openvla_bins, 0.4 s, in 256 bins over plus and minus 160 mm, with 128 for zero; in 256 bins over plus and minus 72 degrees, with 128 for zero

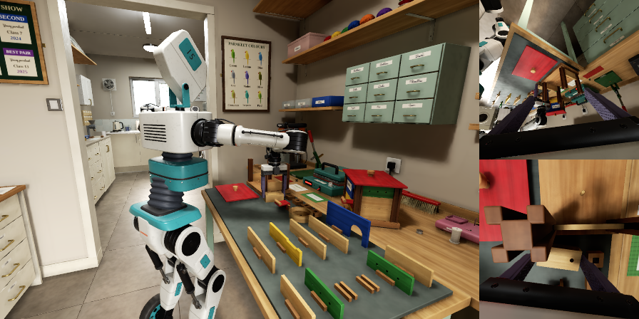R 182 190 1154, 1 98 20, 98 -4 17, 101. L -131 -139 1419, 67 73 -16, 42 -18 89, 128. Base. Camera 1240, 0 -98 -20

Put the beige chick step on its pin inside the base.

128 120 126 128 128 128 178 128 128 128 128 128 128 255 128 128 128
